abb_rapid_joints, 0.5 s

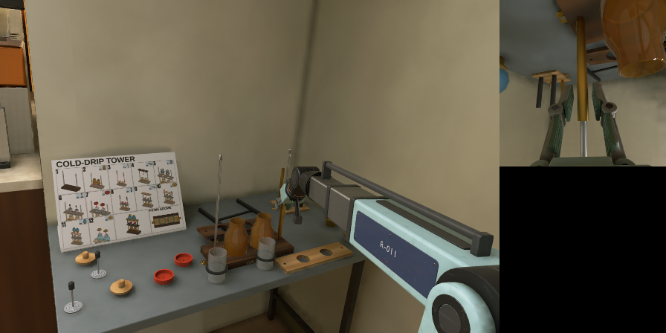R joints 18 83 101 101 0 -39 0, 826 -251 920, 66 -21 -72, 31 95 0, 27. Torso joints 673. Camera -78 466 1433, 81 -50 -32, -50 -86 9
MoveAbsJ [17.9,83.1,101.2,101.2,-0.1,-39.3,0.1], vmax, fine, tool0;
g_MoveTo 26.5;
Set_torso [673.5];

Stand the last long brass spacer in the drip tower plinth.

MoveAbsJ [20.8,87.4,86.5,86.5,3.7,-44.1,-5.5], vmax, fine, tool0;
g_MoveTo 29.5;
